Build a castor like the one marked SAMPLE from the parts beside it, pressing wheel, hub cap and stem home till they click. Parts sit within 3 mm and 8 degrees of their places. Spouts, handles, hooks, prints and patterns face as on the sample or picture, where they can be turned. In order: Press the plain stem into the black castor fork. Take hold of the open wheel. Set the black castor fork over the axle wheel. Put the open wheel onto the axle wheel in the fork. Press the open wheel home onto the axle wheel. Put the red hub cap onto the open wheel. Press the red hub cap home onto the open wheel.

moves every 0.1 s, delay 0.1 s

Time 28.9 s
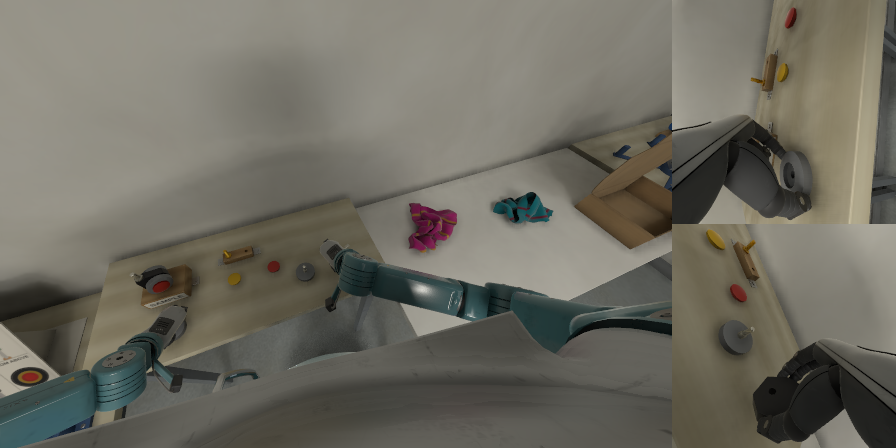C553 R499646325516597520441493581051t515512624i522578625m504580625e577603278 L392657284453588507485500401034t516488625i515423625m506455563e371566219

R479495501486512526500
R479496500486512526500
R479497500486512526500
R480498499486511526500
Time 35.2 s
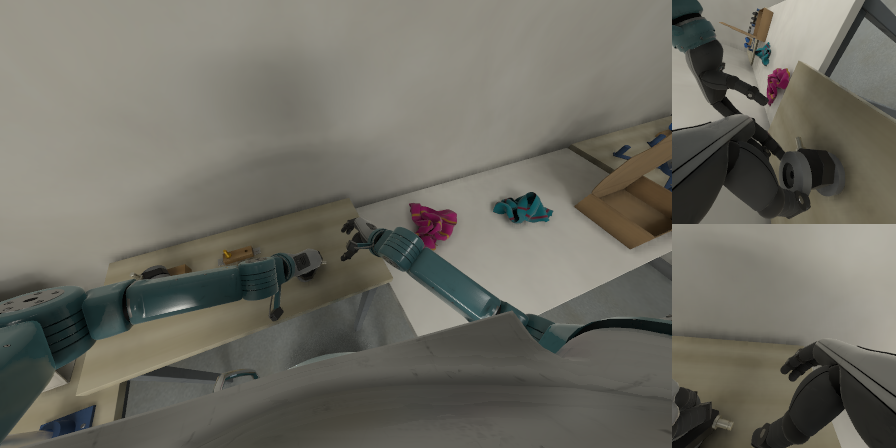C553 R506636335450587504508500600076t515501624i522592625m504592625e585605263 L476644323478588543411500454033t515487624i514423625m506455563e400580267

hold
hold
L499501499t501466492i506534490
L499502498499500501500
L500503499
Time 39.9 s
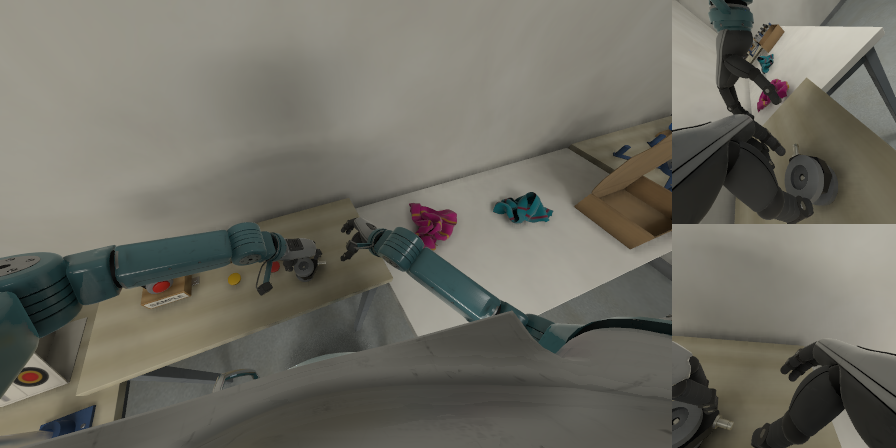C553 R506636335450586504508500600076t515501624i522592625m504592625e585605263 L476643324493599512411499455043t515493624i515414625m506456574e399570274

Lt500492500i500509500
Lt500489500i500513500
Lt500489500i500512500
Lt500491500i501505500
Lt500500499i501503500
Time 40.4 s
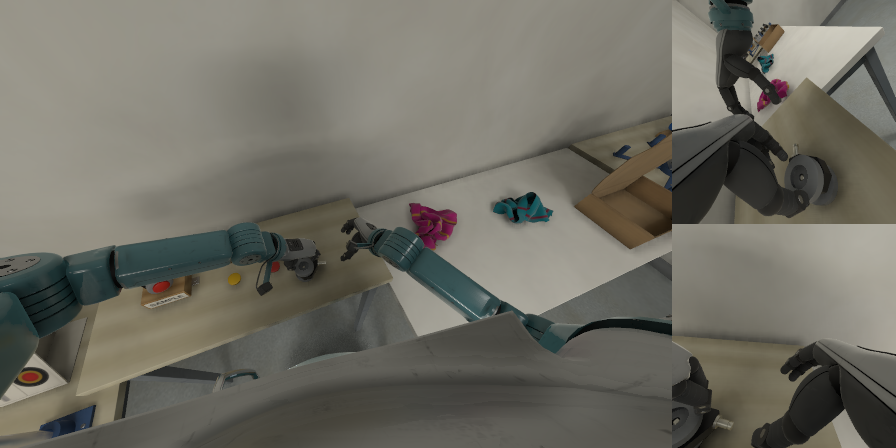C553 R506636335450586504508500600076t515501624i522592625m504592625e585605263 L476643324493599512411499455027t515483624i515426625m506456574e399570274

Lt501490498i502513497m500500498
Lt500498500i500501500m500500501
Lt500492499i500506499m499500500
Lt500502501i499494501m500500501
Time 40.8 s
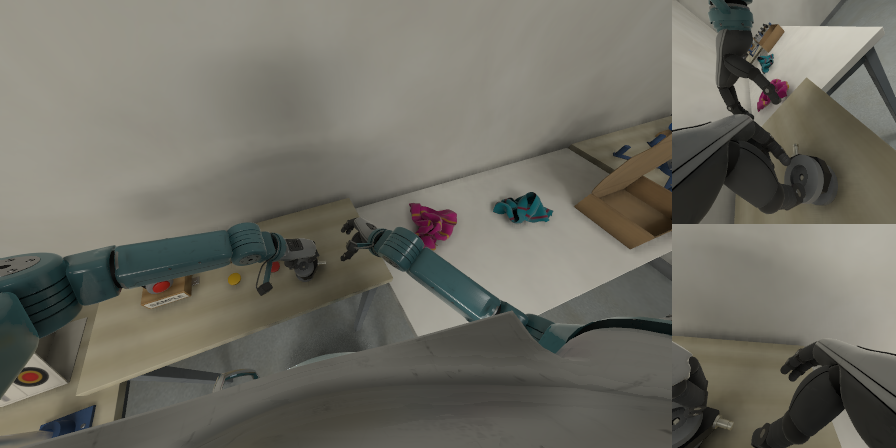C553 R506636335450587504508500600076t515501624i522592625m504592625e585605263 L476643324493599512411499455015t516476623i516434624m507456573e399570274

Lt500502501
L499500500
L499500499
L499502499
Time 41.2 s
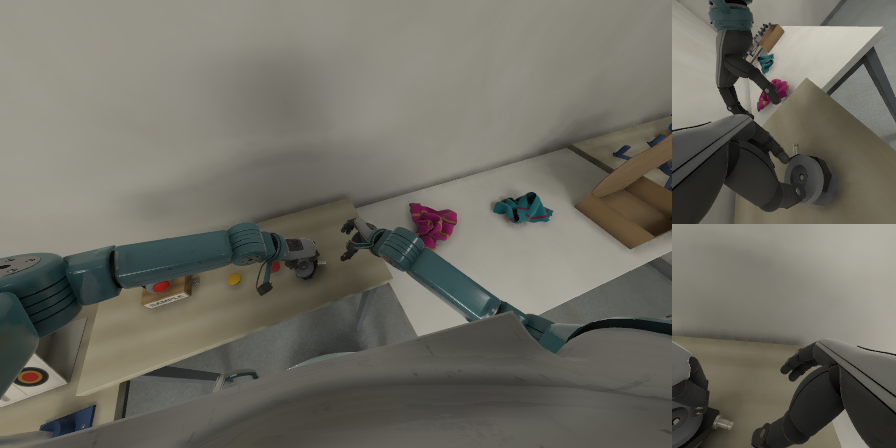C553 R506636335450587504508500600076t515501624i522592625m504592625e585605263 L476643324493599512411499455019t515477624i515429625m507456574e399570274

L500504500
L500506500
L500506500
L500507500
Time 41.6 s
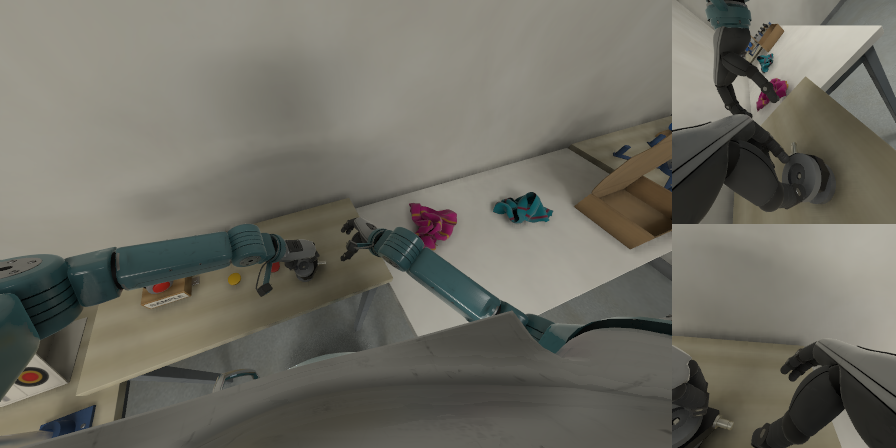C553 R506636335450587504508500600076t515501624i522592625m504592625e585605263 L476645323493599513411499455020t515478625i515429625m507456574e399570274

L499509499499500500500i500500501
L499511499
L498513499i500499501
L498515499
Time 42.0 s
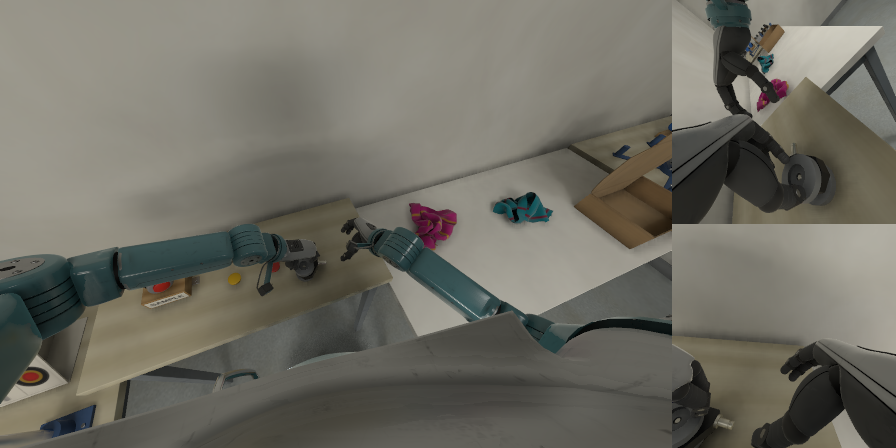C553 R506636335450586504508500600076t515501624i522592625m504592625e585605263 L476645324494599513411500455021t514479625i515430625m507456574e400571275

L498517498i500497501
L497519498t501497500
L497521498i500496501
L500501502500500500500t502496500i500495501
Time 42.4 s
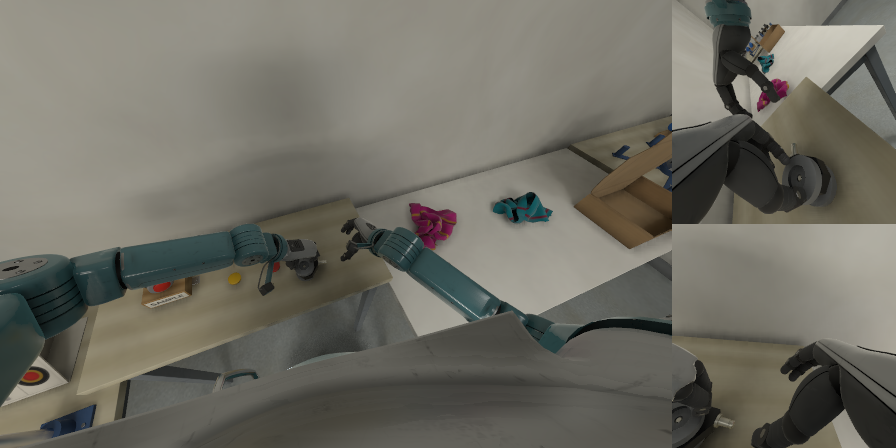C553 R506636335450586504508500600076t515501624i522592625m504592625e585605264 L476645325494599513411500455021t514480625i515432625m507456574e400571275

Lt502495500i499494501
Lt502496499
Lt500499500i500501500
hold
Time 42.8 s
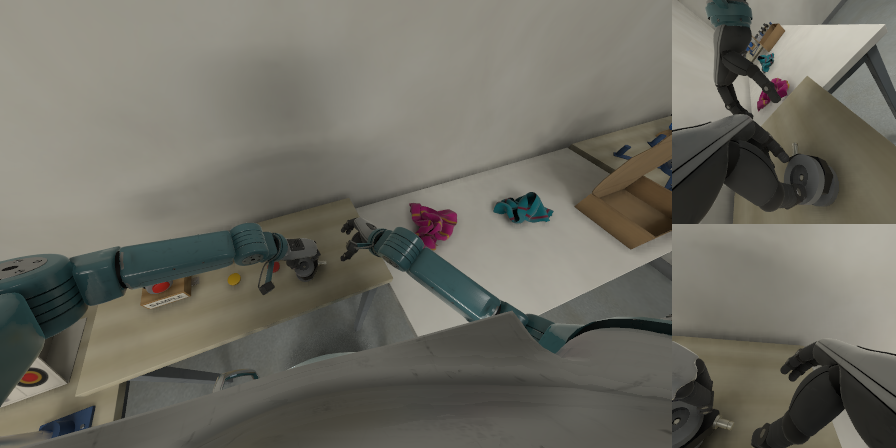C553 R506636335450586504508500600076t515501624i522592625m504592625e585605263 L477645324493599513411500454021t516477624i515426626m507456574e400571274

Li500502499
Lt500501500
L500500500t501507500i500494500
L500498500t501514499i500488500
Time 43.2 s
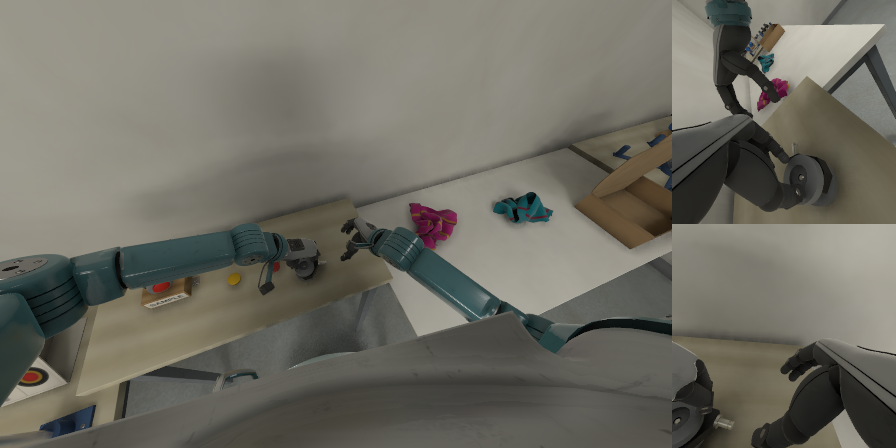C553 R506636335450586504508500600076t515501624i522592625m504592625e585605263 L477645324493599513411500455020t515477624i515429625m507456574e400571274

L500495500t501519499i500487500
L499491500t500512500
L497488500501499501500t499504500
L494488501502498502500t499499501
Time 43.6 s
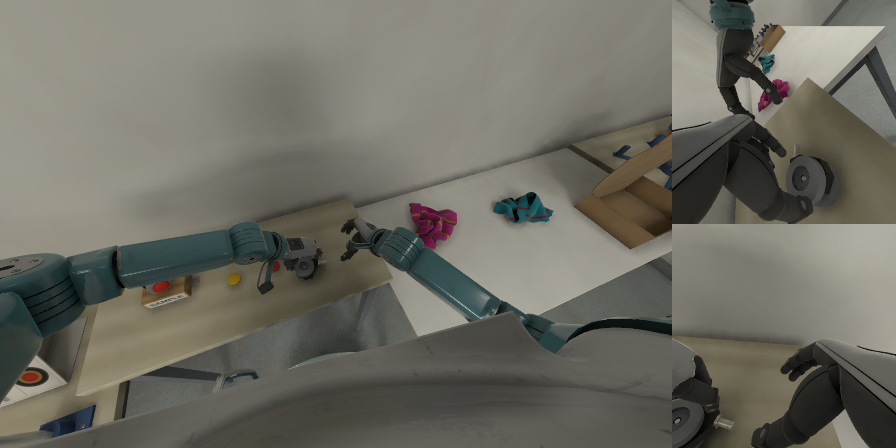C553 R506636335450586504508500600076t515501624i522592625m504592625e585605263 L476643324494599513411500455043t516494624i515415625m507456574e399570274

L487492502506496504500t500498500
L479498502511494507500
L470509500515491510500t500499500
L465519498518489512500
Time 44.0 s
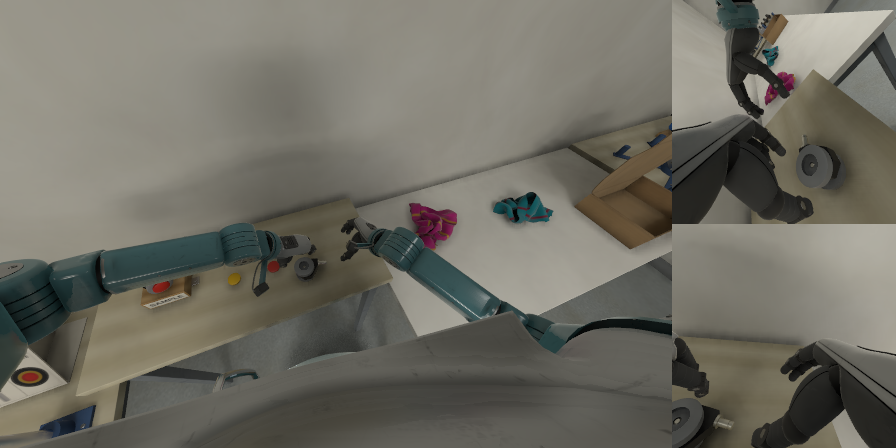C553 R506636335450586504508500600076t515501624i522592625m504592625e585605263 L471639325486597521414499450042t515493624i515414625m507456574e395570271

L468524495517489511500
L474525494514491509500
L482522496510494507500
L490515499506497504500e503509492
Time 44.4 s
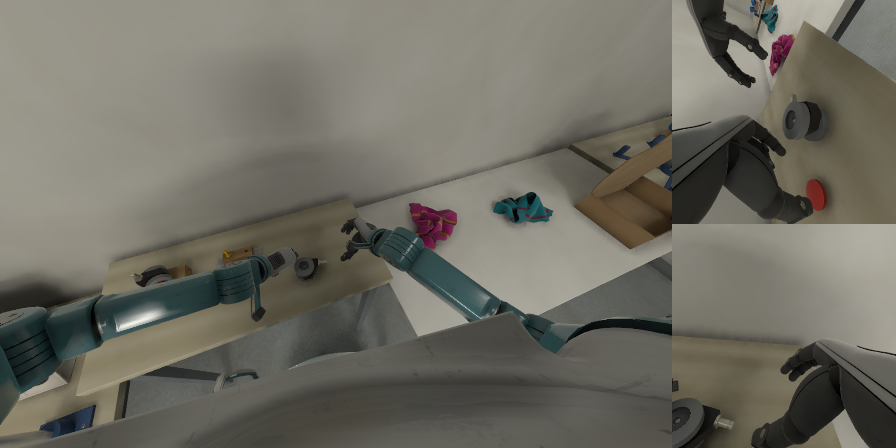C553 R506636335450586504508500600076t515501624i522592625m504592625e585605263 L457648324468586539422500437042t515492624i515414625m507456574e393582258

L496508500
L498503501
hold
hold
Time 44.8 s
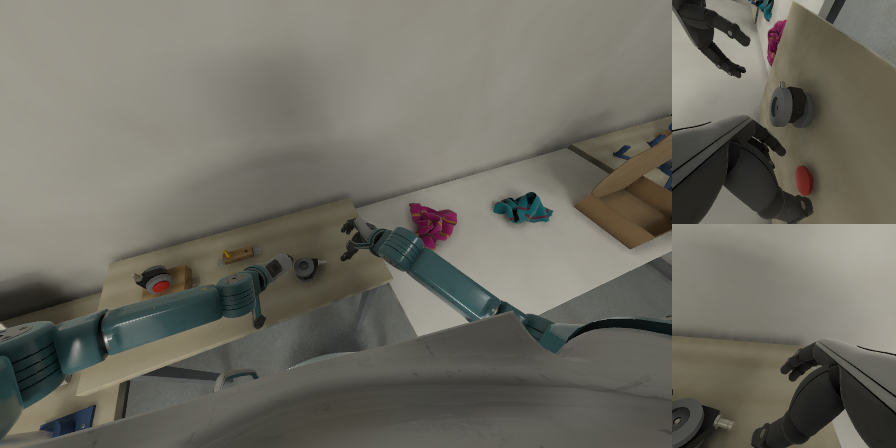C553 R506636335450587504508500600076t515501624i522592625m504592625e585605263 L454652324464583542424500435042t515492624i515414625m507456574e394584256

L499502502t500499500i500502500
L498506504t500496500i500505500
L496510506
L494512507500499501500t500496500i500505500
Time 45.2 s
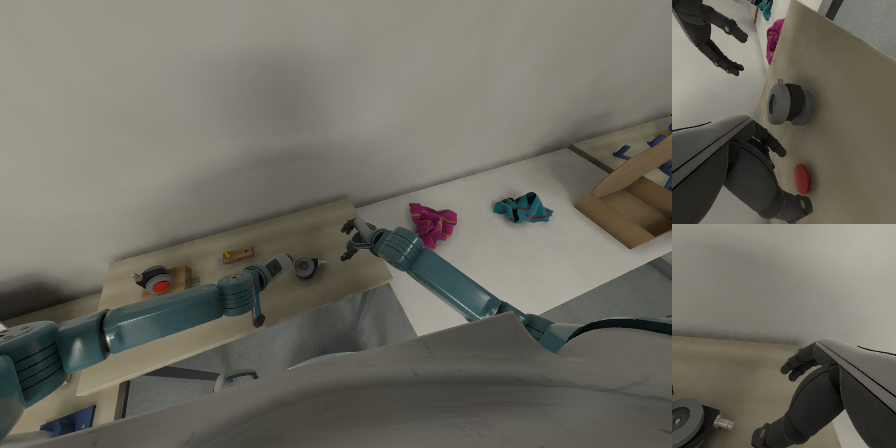C553 R506636335450587504508500600076t515501624i522592625m504592625e585605263 L453654326464583542424500435038t515490624i515418625m507456574e394584256

L495511506t500496500i500505500
L496508504i500505500
L498504502t500496500i500505500
Lt500496500i500505500
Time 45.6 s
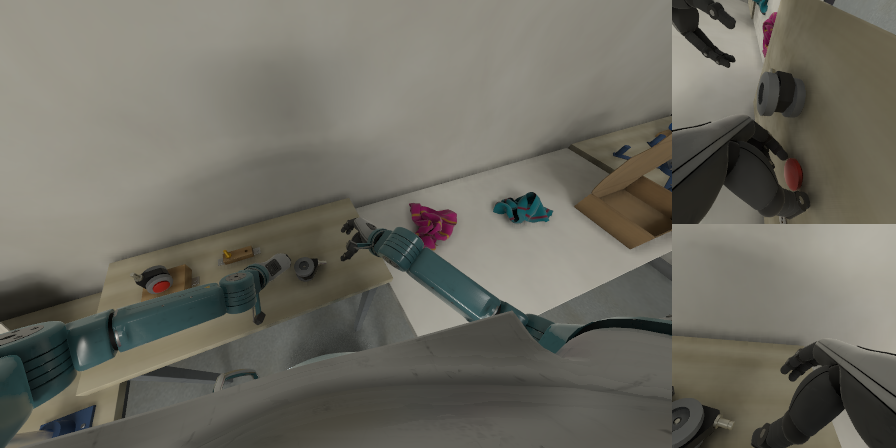C553 R506636335450586504508500600076t515501624i522592625m504592625e585605263 L451658328463583542425499434031t515486624i515423625m507456574e395585256

Lt500496500i500505500
Lt500496500i500505500
Lt500496500i500505500
Lt500496500i500505500
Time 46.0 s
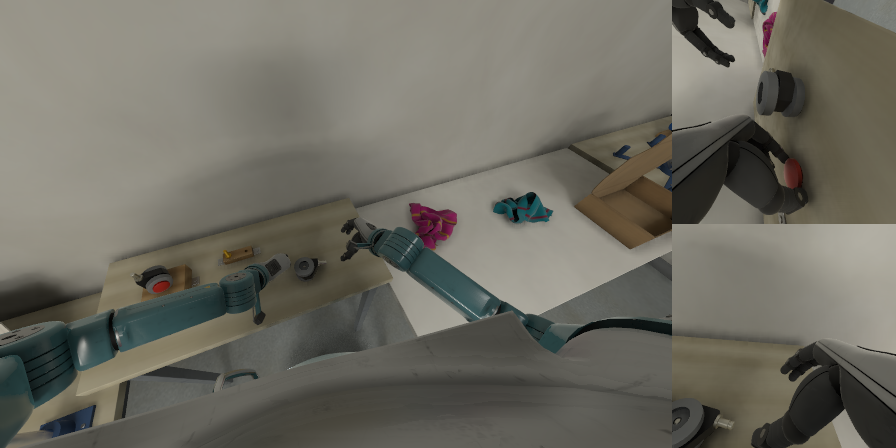C553 R506636335450586504508500600076t515501624i522592625m504592625e585605263 L451658328463583542425500434024t515482624i515429625m507456574e396586256

Lt500500499i500501500
Lt500494499i501507499m500500499
Lt501487498i502513497m500500497
Lt501482497i502517495
